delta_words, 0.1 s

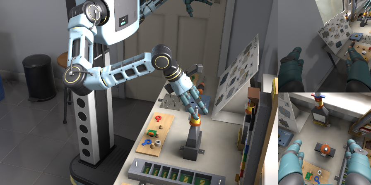R 196 623 980, 57 82 3, 7 -1 -100, 112, tips 19 -65 131, 19 65 132, -19 66 131, -19 -65 131. L 333 511 1782, 54 36 -76, -83 35 -43, 112, tips 19 66 131, 19 -66 131, -19 -66 131, -19 66 131. Base. Camera 834, 0 51 86, 100 0 0

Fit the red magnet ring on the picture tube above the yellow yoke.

R left 20 up 22 away 27 ccw 6 tipleft 1 close 18t500511500i500489500m500488500r500512500 L right 0 B500500500
